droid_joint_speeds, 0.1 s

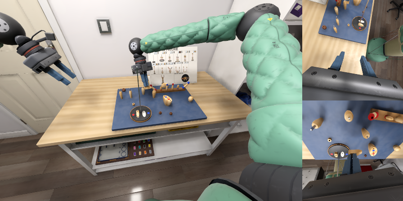R joints 117 37 -116 105 -54 94 47, 673 -152 151, -41 -11 -90, 22 -98 2, 4. L joints 103 61 -84 118 -58 78 -39, 635 198 263, -7 -50 -86, -99 14 0, 49. Torso joints 456. Camera 143 -23 485, 73 -22 -65, -29 -96 0

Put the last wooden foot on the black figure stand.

[0.15, 0.27, -0.10, 0.34, 0.28, -0.55, 1.36, 1.00, 0.01, 0.00, 0.01, -0.01, 0.01, 0.01, 0.00, 0.55, -0.009]
